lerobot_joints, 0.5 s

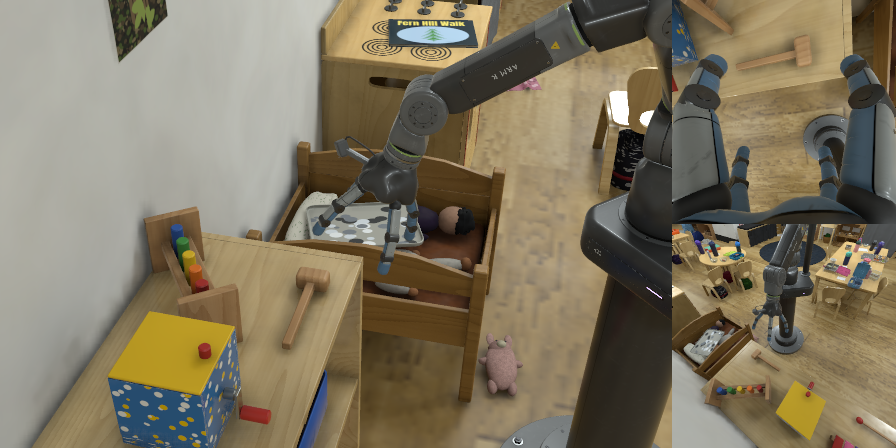R joints -21 27 -50 109 -150 -36 -32, 517 -204 177, 29 -18 -94, -93 16 -32, 150, tips 0 -86 147, 86 0 147, 0 86 147, -86 0 147. Camera 1127 735 1007, -41 -70 -59, -86 51 0
{"j1.pos": -21.3, "j2.pos": 27.4, "j3.pos": -49.9, "j4.pos": 108.7, "j5.pos": -150.3, "j6.pos": -35.9, "j7.pos": -32.1, "grip.pos": 100, "thumb_x.pos": 0.0, "thumb_y.pos": -85.8, "thumb_z.pos": 146.7, "index_x.pos": 85.7, "index_y.pos": 0.0, "index_z.pos": 146.7, "middle_x.pos": 0.0, "middle_y.pos": 85.7, "middle_z.pos": 146.7, "ring_x.pos": -85.7, "ring_y.pos": 0.0, "ring_z.pos": 146.7}

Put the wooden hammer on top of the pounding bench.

{"j1.pos": -29.0, "j2.pos": 31.5, "j3.pos": -59.0, "j4.pos": 108.4, "j5.pos": -152.1, "j6.pos": -33.6, "j7.pos": -41.3, "grip.pos": 100, "thumb_x.pos": 0.0, "thumb_y.pos": -85.8, "thumb_z.pos": 146.7, "index_x.pos": 85.6, "index_y.pos": 0.0, "index_z.pos": 146.8, "middle_x.pos": 0.0, "middle_y.pos": 85.6, "middle_z.pos": 146.8, "ring_x.pos": -85.6, "ring_y.pos": 0.0, "ring_z.pos": 146.8}
